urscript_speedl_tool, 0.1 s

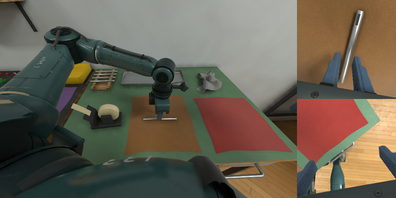R 442 212 155, 0 100 0, 91 0 -42, 110. L 46 373 281, 0 100 1, 2 1 -100, 21. Base. Head 25 45. Camera 1233, 0 71 71, 100 0 0

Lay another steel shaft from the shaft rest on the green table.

speedl(in_tool([0.000, 0.000, 0.000, 0.00, 0.00, 0.00]), a=5) # right
rq_move(0) # right
speedl(in_tool([-0.107, -0.154, -0.055, 0.15, 0.01, 0.00]), a=5) # left
rq_move(206) # left
set_base([0.000, 0.000, 0.00])
set_head([0.00, 0.00])
